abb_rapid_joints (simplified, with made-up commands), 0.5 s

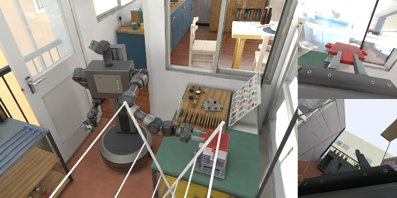R joints -33 -4 0 108 -21 47 116, 344 -173 712, 81 19 55, -31 -67 68, 50. L joints 94 -11 111 86 -20 1 85, 606 698 974, 23 97 0, 97 -23 0, 36. Torso joints 552. Base. Camera 1454 572 1862, -79 -16 -59, -15 99 -6
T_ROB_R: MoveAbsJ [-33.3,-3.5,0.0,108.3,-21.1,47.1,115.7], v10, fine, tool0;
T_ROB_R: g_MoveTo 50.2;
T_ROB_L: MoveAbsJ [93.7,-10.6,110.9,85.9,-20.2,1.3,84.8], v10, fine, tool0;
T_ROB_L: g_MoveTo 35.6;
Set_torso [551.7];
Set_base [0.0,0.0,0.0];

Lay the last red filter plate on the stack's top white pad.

T_ROB_L: MoveAbsJ [90.5,-10.2,111.7,84.5,-21.9,2.0,87.3], v60, fine, tool0;
T_ROB_L: g_MoveTo 0.3;
Set_base [0.0,-0.1,0.0];
